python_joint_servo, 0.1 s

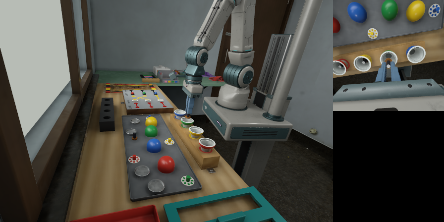R joints -22 9 8 141 -3 30 26, 327 146 128, 0 0 -100, 9 -100 0, 11. Torso joints 497. Camera 525 828 408, -13 -91 -39, -99 11 8
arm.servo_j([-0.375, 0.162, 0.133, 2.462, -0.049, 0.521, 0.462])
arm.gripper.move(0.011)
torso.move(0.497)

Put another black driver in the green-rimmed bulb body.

arm.servo_j([-0.375, 0.170, 0.132, 2.461, -0.051, 0.515, 0.463])
arm.gripper.move(0.008)
